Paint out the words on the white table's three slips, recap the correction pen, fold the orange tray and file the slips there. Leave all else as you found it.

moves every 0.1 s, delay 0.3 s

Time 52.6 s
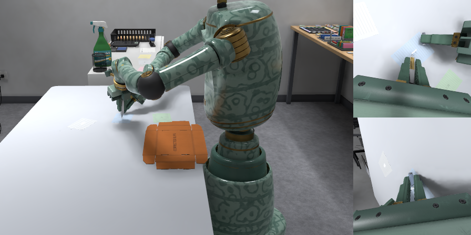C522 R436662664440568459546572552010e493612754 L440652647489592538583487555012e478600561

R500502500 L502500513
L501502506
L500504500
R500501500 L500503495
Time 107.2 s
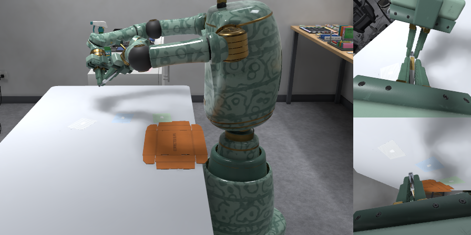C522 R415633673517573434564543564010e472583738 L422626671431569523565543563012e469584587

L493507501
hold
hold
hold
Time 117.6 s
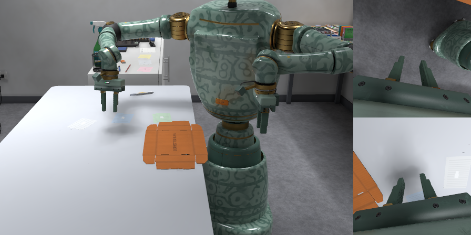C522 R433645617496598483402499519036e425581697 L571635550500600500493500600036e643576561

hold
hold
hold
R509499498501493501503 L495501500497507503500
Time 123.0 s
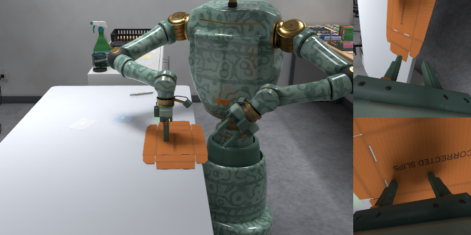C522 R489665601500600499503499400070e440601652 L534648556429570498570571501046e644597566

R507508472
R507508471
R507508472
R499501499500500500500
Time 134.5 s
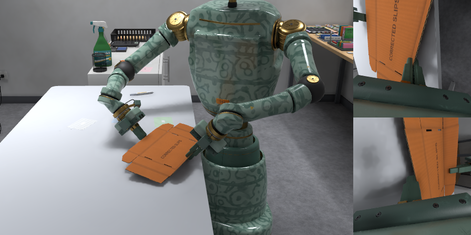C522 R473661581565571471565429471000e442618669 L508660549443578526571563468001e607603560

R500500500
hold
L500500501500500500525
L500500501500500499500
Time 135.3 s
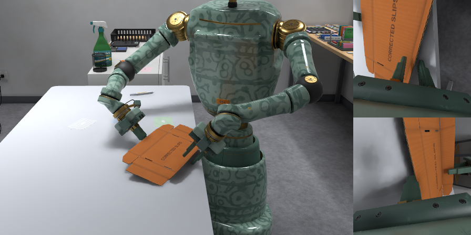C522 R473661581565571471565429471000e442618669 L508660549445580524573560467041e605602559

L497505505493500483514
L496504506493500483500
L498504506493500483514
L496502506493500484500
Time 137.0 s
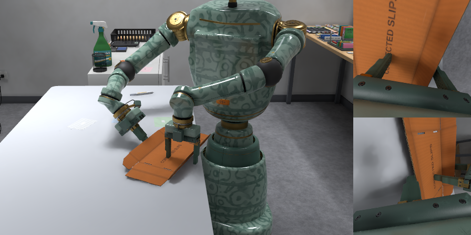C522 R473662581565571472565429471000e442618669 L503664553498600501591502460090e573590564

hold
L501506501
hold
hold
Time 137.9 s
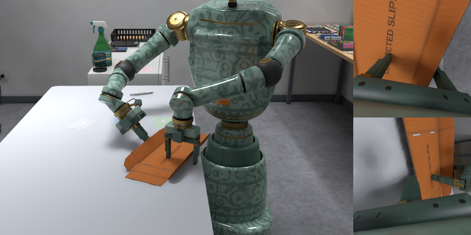C522 R476659580564571472565430471000e442617668 L503665553498600501591502460090e573590564

R522501491
R519503492 L501509501
R516503493
R510503496
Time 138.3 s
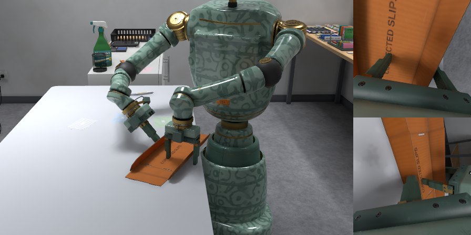C522 R484657576564571471565430471000e445618664 L503665553498600500591502460089e572590564

hold
hold
hold
R504503498
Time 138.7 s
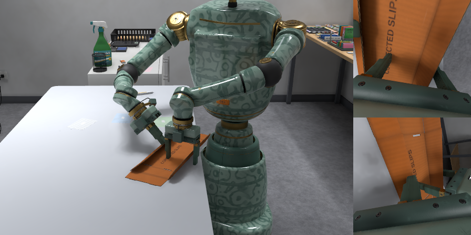C522 R488657574564571471565430471000e446619662 L503665553498600500591502460089e572590564

R505505498
R506507497
R506508497
hold
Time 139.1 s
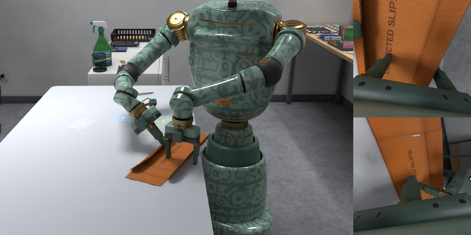C522 R488658574564571471565430471000e446620662 L503665553498600500591502460089e572590564

R503505499
R496500502
R487495506
R477494510
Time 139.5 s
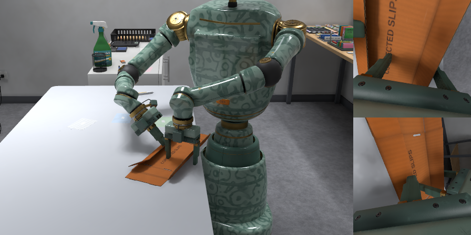C522 R489659574564571471565430471000e447620661 L503665553498600500591502460089e572590564

R472495511
R469494512
R469493513
R480495508
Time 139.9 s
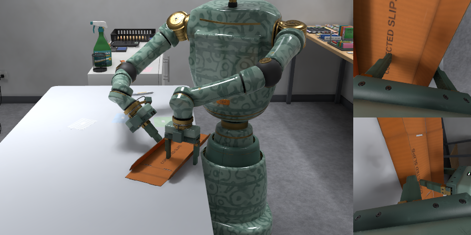C522 R481656577565571471565429471000e443618666 L503665553498600500591502460089e572590564

hold
hold
hold
R500500500
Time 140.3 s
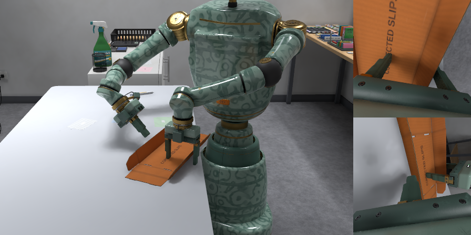C522 R472654581565571471565429471000e440615669 L503665553498600500591502460089e572590564

R496493501 L501503501500500500494
R488482504 L502494499501500502500
R486475506 L504489497503500506483
R492476505 L504490496505501511500
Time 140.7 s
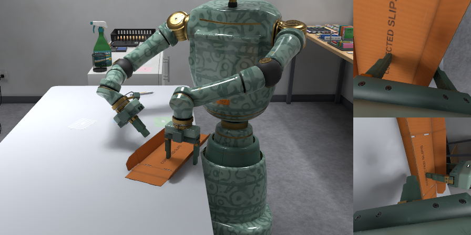C522 R472653581565571471565429471000e440615669 L503665553498600500591502460089e572590564

R496479503 L506496494506501514482
R496482502 L506499494507500515500
R496482502 L506498494507500515482
R496482502e494488501 L506497494506500515500
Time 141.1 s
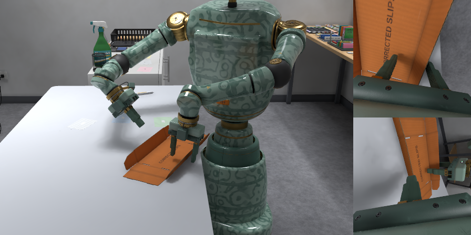C522 R467644583564571471565429471000e436611671 L504662552486599506590515459053e579590561

R497486502 L504498495505500511500
L502499498502500505500
R499499501
hold
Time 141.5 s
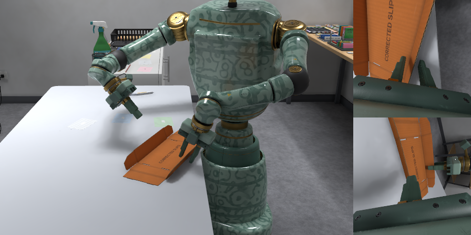C522 R465636584564571471565430471000e434606672 L507661549465592515584538462030e593595558

L501500500500500500485
R501500500
hold
L500500501
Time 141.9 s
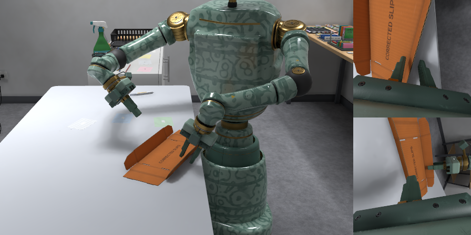C522 R465635584565571471565429471000e433605672 L507661549463591516583541462023e596596558

L500500501500500500485
hold
hold
hold
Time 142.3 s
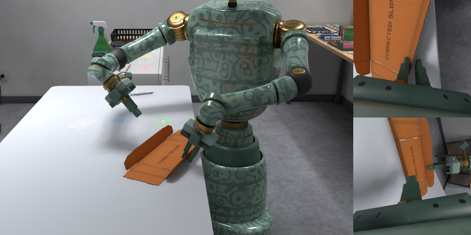C522 R465635584565571471565429471000e434605672 L507660549462591516583541462001e596596558

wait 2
L501495500503500507500
L502489501506499513500
R498499501501501501500 L502487503506495513500
R495500502501501503500 L499490506504491509500
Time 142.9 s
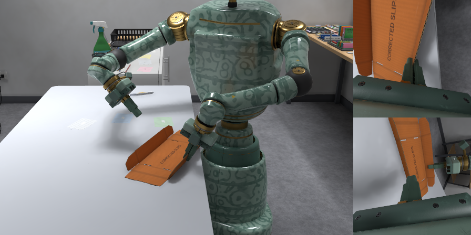C522 R465635584565571471565429471000e434605672 L507660549459589518581545463001e598597558

R492500503501501504500 L496495509502487505500e513498499
R491500504502501504500 L495498512501483502500
R491500504503501505500 L494498515500482501500
R491500503503501505500 L494499515500482500500
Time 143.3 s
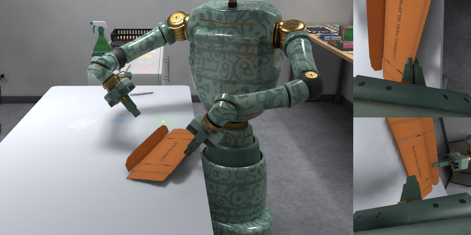C522 R463635585562573472567432469000e433604672 L506656551444581517578558476001e606599558

R491500503502501505500 L494500515501481500500
R490501504502501505500 L494500515501481499500
R490500504502501505500 L495500515500482499500
R490500503503501505500 L495500514500481500500
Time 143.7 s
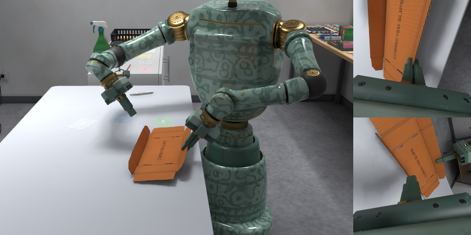C522 R459636586556579474571438466000e432602672 L504656557442581501581559499001e607598558

R491500503503501505500 L495499514500481500500
R491500504502501505500 L495499514500481500500
R490500504502501505500 L495499515500481500500
R490500504502501505500 L495499515501481500500
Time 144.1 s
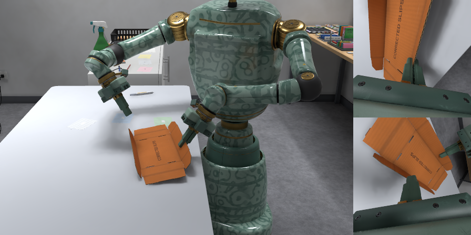C522 R455636587549584476575445462000e431600672 L502656563444582485579558522001e603601559

R490500504503501505500 L496500515501481500500
R491500504503500505500 L496500515500481499500
R491500503502500505500 L496499515500481499500
R490500503502501505500 L496499515500481500500
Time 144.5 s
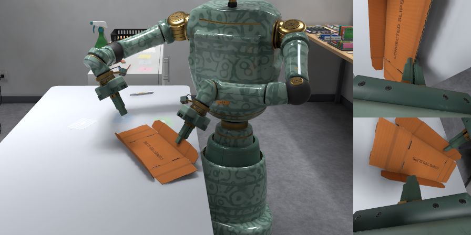C522 R450636589543588479578452459000e430598673 L500656570451582470569557544001e595606562

R490499504502501505500 L496500516500481500500
R490499504502501505500 L497500515501482499500
R491500503502501505500 L497501513502484498500
R493500503502501504500 L497503511504486497500e479502511
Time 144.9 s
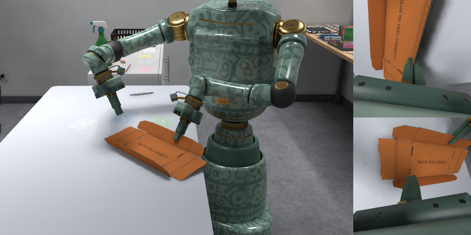C522 R446636590537591481580459457000e430597673 L498656575461582459557557560001e586609566

R496500502 L498506506508491495500
R498500501501500501500 L499508502512496493500
R500501500 L499508499515498492500
R501502500 L499505498517499491500
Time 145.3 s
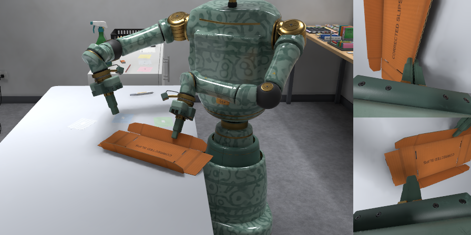C522 R443636592531594483582465455000e429595673 L497658581476587457544549575001e575612573

R500503500 L499503498517500491500
R500503500 L499502498517501491500
R501503501 L499501497516500492500
R500504501 L499501498515500492500
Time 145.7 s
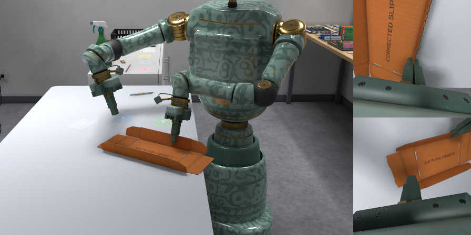C522 R442637591530594484582466455000e429595672 L496660580489597479547524585001e572610573

L500501499510500495500
hold
R501499500
hold
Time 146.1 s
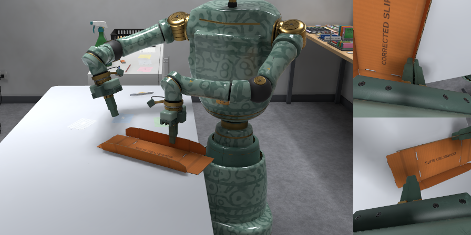C522 R442639592530594484582466455000e430596673 L495660579500600499549501587001e568607574

hold
hold
hold
R501499501
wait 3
R495505480
R490511459
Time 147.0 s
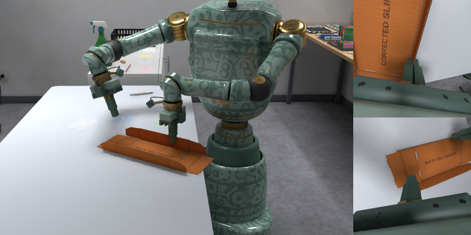C522 R443639592530594484582466455000e430596673 L495660579500600500549500587001e567607575

R490514450500500501500
R490514452
R490513457
R492513463
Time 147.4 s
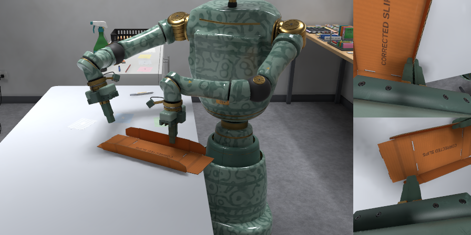C522 R439643578531594484582466455000e435597658 L495660579501600500549500587001e567607575

R494518472
R497526485
R499529498
R501526510
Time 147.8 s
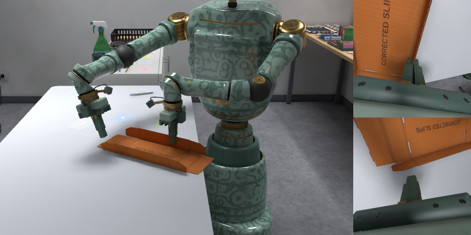C522 R435650562531594485582465455000e449593636 L495660579501600500549500587001e567607575

R504516520
R507507530e468523549
R515501533
R524500528
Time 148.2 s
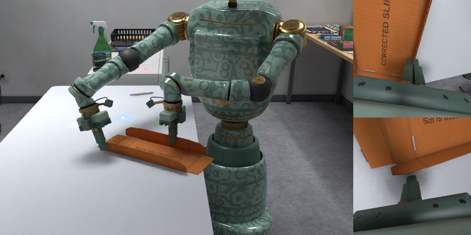C522 R436660565530594484583466455000e448600640 L495660579501600500549500587001e567607575

R531500516
R535500503
R532499492
R523499484
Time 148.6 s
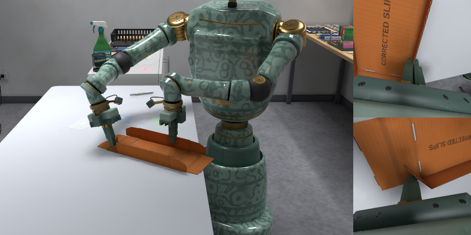C522 R445661576529594483583467455000e439606657 L495660579500600500549500587001e567607575

R515499480
R509500480
R502499494
R493499516
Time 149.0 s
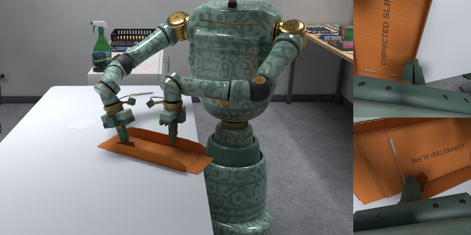C522 R455661571530594484582466455000e442607654 L495660579500600500549500587001e567607575

R482500530
R475499532
R472499534
R472500540
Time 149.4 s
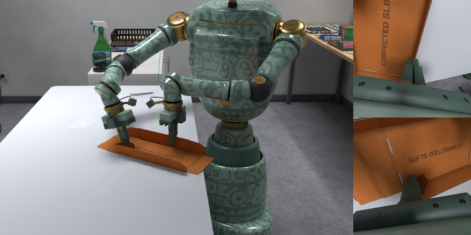C522 R453661575529594484583466455000e441607656 L495660579500600500549500587001e567607574

R478500543
R485499544
R495499543
R507500541
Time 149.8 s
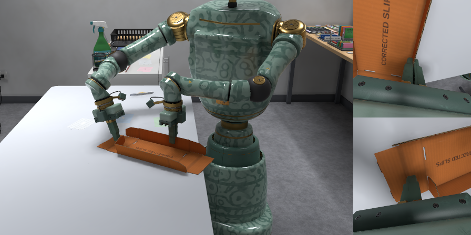C522 R442661591529594483582466455000e434606673 L495660579500600500549500587001e567607574

R516500538
R521500534
R526500520
R531500501e500500498
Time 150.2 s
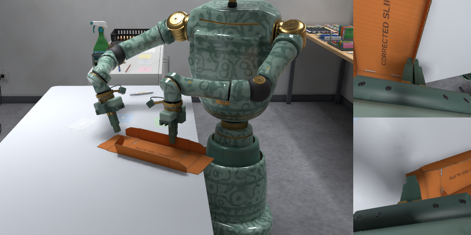C522 R443661609529594483583466455000e430603691 L495660579500600500549500587001e567607574

R526500485
R514499475
R502499470
R495500466
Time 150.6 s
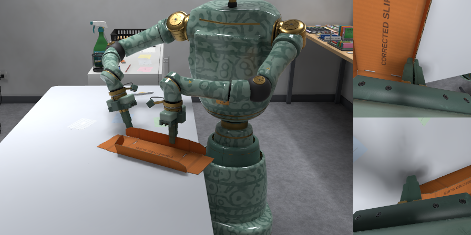C522 R455661611529594484583466455000e430602692 L495660579500600500549500587001e567607575

R498500464
R507500465
R517499472
R525499481
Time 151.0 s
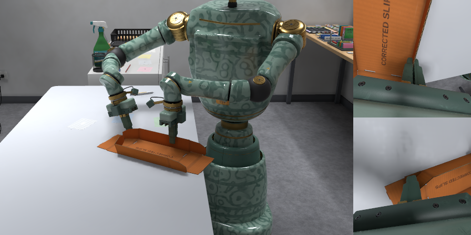C522 R454661599530594484582466455000e432605682 L495660579500600500548500588001e567607575

R527500491
R525499499
R510499502
R490500500
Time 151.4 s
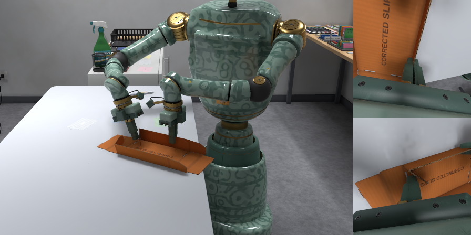C522 R464661588530594484583466455000e436609668 L495660579500600500548500588001e567607575

R477500501
R474499506
R480499508
R490500505
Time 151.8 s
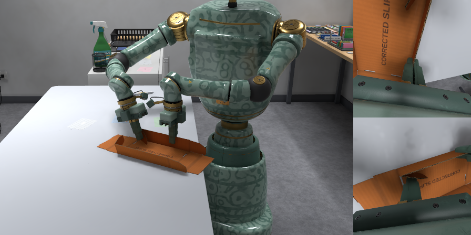C522 R462661588530594484582466455000e436608669 L495660579500600500548500587001e567607575

R498500501
hold
hold
hold
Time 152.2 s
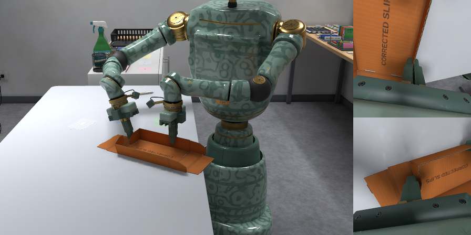C522 R456661590530594484582466455000e435607672 L495660579500600500548500587001e567607574

R480499502497500494500
R460498505493500487500
R452498508492500484500
R455498508492500485500
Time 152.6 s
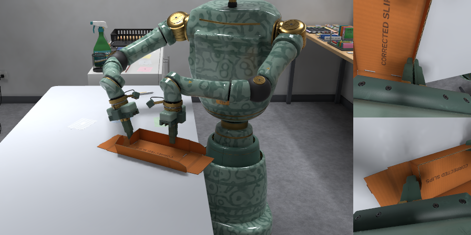C522 R456660590531594483582465455000e435607672 L495660579500600500548500587001e567607575

R461500510491501485500
R467501513491501486500 L500501499499500501500
R478502512494500490500 L501498500495500503500
R488502507497500494500 L502494501490500506500
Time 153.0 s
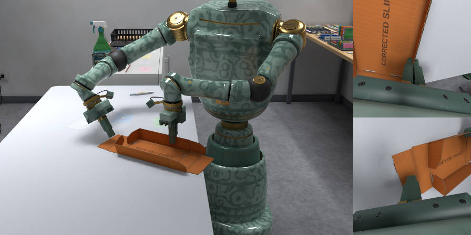C522 R434660594554579471569439462000e434608676 L495660579500600500549500587001e567607575

L502490502486500507500
L501488503484500508500
R500500500500500500500 L501487503484500509500
R500501500 L502487503484500509500
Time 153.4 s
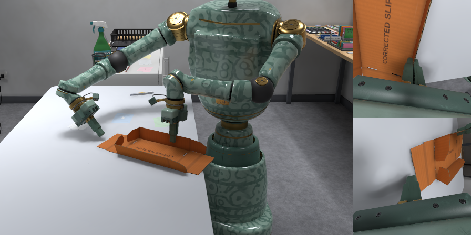C522 R427661598562571466562429466000e434609675 L496658579493599487548515587001e570607573

R501501500 L502487503485500508500
R503501499 L501487504486500508500
R510500495 L501490503489500506500
R518500491 L501495501493500503500
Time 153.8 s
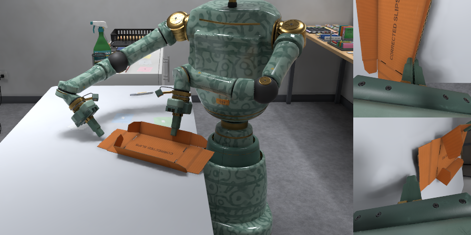C522 R427661598562571466562429466000e435609675 L496652581480591464544541580001e573607571

R521500490 L501502500499500500500
R520500490 L500509499504500498500
R513499493 L499518499510500495500
R507498497 L499525499514501493500
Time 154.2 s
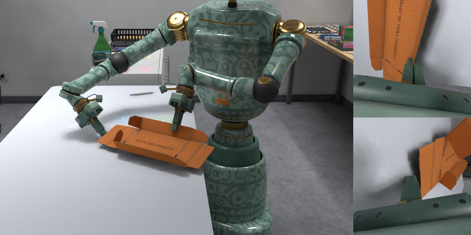C522 R434662594562571466562430466000e435610675 L497650581475586454541552575001e573607571

R506494497501500502500 L499522499512501493500
R509491495502500504500 L500514499508500496500
R513486494502500505500 L500507501504500498500
R515483493503500506500
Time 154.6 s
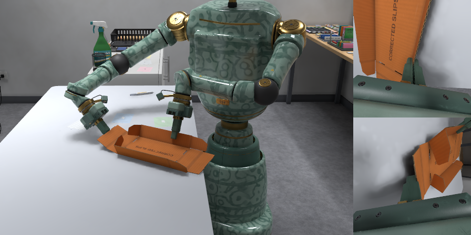C522 R437661592562571466562430465000e436611675 L496658580482593468545537581001e573609572

R514483493504500507500e494488497
R516485492505500508500 L501503501501501499500
R516488492505499509500 L500503500503501498500
R515490492505499508500 L500503499506500496500
